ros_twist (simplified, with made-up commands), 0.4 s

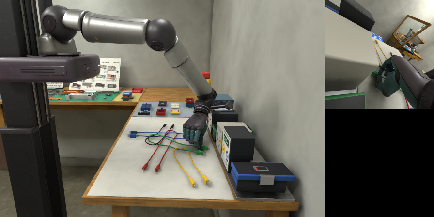R 542 -25 3, -6 -24 -97, -44 -86 24, 0, tips 17 37 106, 19 52 108, 7 44 71, -10 40 63, -22 40 57. Base. Camera 439 -809 377, -3 96 -27, 100 3 0

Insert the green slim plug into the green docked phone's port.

twist: {linear: {x: 0.000, y: -0.001, z: 0.064}, angular: {x: 0.00, y: 0.00, z: 0.00}}
gripper: {position: 0.000}
thumb: {thumb_x: 0.001, thumb_y: 0.006, thumb_z: -0.002}
index: {index_x: 0.000, index_y: -0.005, index_z: -0.003}
middle: {middle_x: 0.000, middle_y: 0.000, middle_z: -0.004}
ring: {ring_x: 0.000, ring_y: 0.001, ring_z: -0.003}
little: {little_x: 0.000, little_y: 0.000, little_z: 0.000}
cmd_vel: {linear: {x: 0.000, y: 0.000}, angular: {z: 0.000}}
